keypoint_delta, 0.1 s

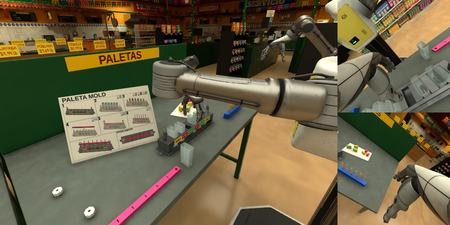R 684 176 1139, 0 100 0, -75 0 67, 104, tips 9 -10 133, 25 112 135, 7 113 135, -11 113 131. L 110 385 745, -2 100 1, -73 -2 69, 74, tips 11 -6 134, 26 -96 136, 7 -96 136, -11 -44 71. Base. Camera 1328, -1 44 90, 100 1 0

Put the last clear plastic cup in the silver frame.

R500500500500500500500500500 L488503450499500504504499495t500501500i500500500m500500500r500500499 B500500500
